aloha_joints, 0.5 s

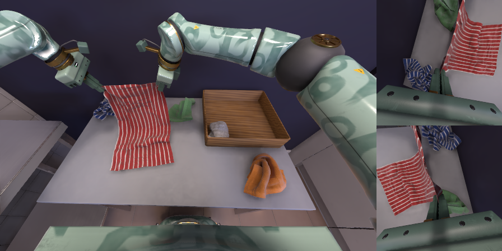R joints 105 1 -93 66 -108 75 -45, 580 109 1037, 24 37 -90, 97 -5 24, 2. L joints 100 60 -84 84 127 -93 -38, 577 350 1035, 24 -28 -93, -97 -6 -23, 2. Torso joints 308. Base. Head 0 52. Camera 153 0 1337, 62 0 -79, 0 -100 0
[1.737, 1.044, -1.467, 1.461, 2.218, -1.620, -0.656, 0.02, 1.831, 0.014, -1.629, 1.154, -1.882, 1.314, -0.785, 0.02, 0.308, 0.000, 0.000, 0.000, 0.000, 0.908]

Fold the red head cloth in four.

[1.738, 1.008, -1.461, 1.393, 2.222, -1.633, -0.682, 0.02, 1.823, -0.005, -1.622, 1.093, -1.881, 1.289, -0.821, 0.00, 0.308, 0.000, 0.000, 0.000, 0.002, 0.907]
